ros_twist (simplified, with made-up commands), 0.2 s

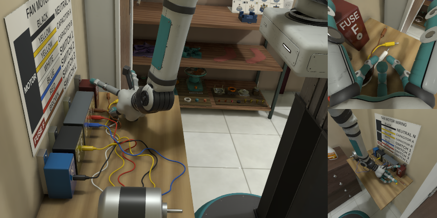R 592 -11 17, 47 -69 -56, -74 5 -67, 89, tips 0 -119 127, 112 -36 129, 11 15 146, 12 -17 93, -17 -6 146. Base. Camera 492 847 556, -4 -85 -53, -100 1 7

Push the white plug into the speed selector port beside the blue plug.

twist: {linear: {x: -0.029, y: 0.002, z: 0.001}, angular: {x: 0.00, y: -0.01, z: -0.06}}
gripper: {position: 0.089}
thumb: {thumb_x: 0.000, thumb_y: 0.000, thumb_z: 0.000}
index: {index_x: 0.000, index_y: 0.000, index_z: 0.000}
middle: {middle_x: 0.000, middle_y: 0.000, middle_z: 0.000}
ring: {ring_x: 0.000, ring_y: 0.000, ring_z: 0.000}
little: {little_x: 0.000, little_y: 0.000, little_z: 0.000}
cmd_vel: {linear: {x: 0.000, y: 0.000}, angular: {z: 0.00}}
